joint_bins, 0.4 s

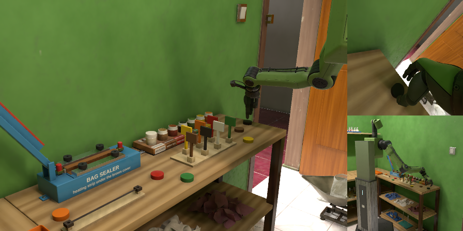R joints 10 36 71 -74 76, 450 -543 849, 0 0 -100, 16 -99 0, 50, tips 15 14 124, 23 79 125, 7 79 125, -10 41 66. Torso joints 814. Base. Camera 75 961 1320, 43 -85 -30, -89 -46 1

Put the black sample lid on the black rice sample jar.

125 126 120 146 119 134 128 128 128 128 128 128 128 128 128 128 128 128 128 128 128 128
